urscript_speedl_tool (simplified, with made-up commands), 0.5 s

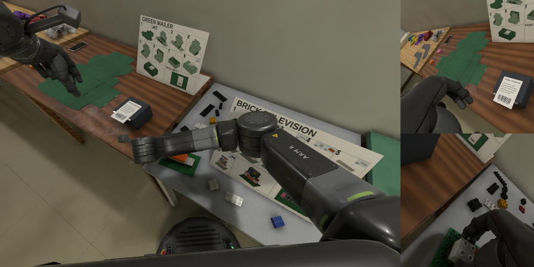R -129 586 331, -1 100 1, 36 -1 93, 26, tips 14 25 124, 24 66 125, 7 66 125, -10 43 56, -22 41 51. L -329 271 352, 0 100 0, 45 0 -89, 45, tips 15 -17 124, 24 -77 126, 6 -76 125, -10 -40 67, -22 -39 60. Base. Camera 634, 0 81 59, 100 0 0

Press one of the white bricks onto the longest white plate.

right: speedl(in_tool([0.004, 0.002, -0.015, -0.01, 0.01, 0.01]), a=5)
right: rq_move(165)
right: set_thumb([-0.004, -0.042, 0.008])
right: set_index([0.002, 0.025, 0.004])
right: set_middle([0.000, 0.025, 0.007])
right: set_ring([0.000, 0.000, 0.000])
right: set_little([0.000, 0.000, 0.000])
left: speedl(in_tool([0.000, -0.002, 0.001, 0.00, 0.00, 0.00]), a=5)
left: rq_move(135)
left: set_thumb([0.000, 0.000, 0.000])
left: set_index([0.000, 0.000, 0.000])
left: set_middle([0.000, 0.000, 0.000])
left: set_ring([0.000, 0.000, 0.000])
left: set_little([0.000, 0.000, 0.000])
set_base([0.000, 0.000, 0.000])
